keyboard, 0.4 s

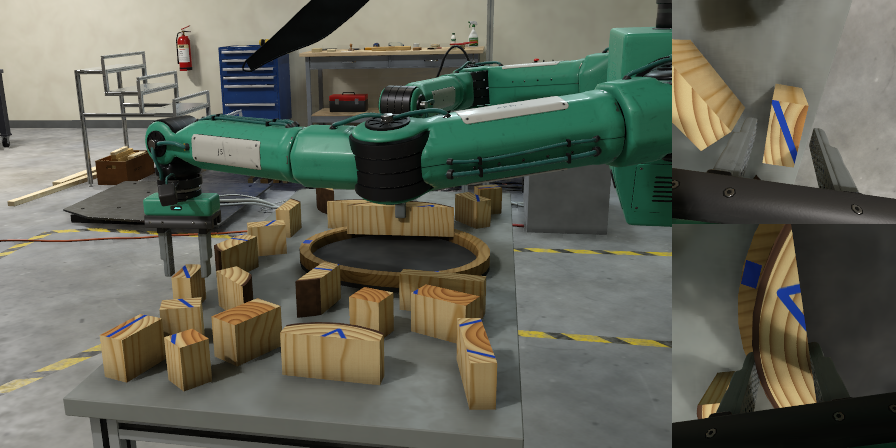R 122 377 1430, 0 100 1, -21 1 -98, 44. L -251 385 1120, 0 100 -2, -99 0 17, 51. Camera 441, -1 27 96, 100 3 0

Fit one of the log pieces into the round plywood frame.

R> d1 f11 w5 x10 L> f3
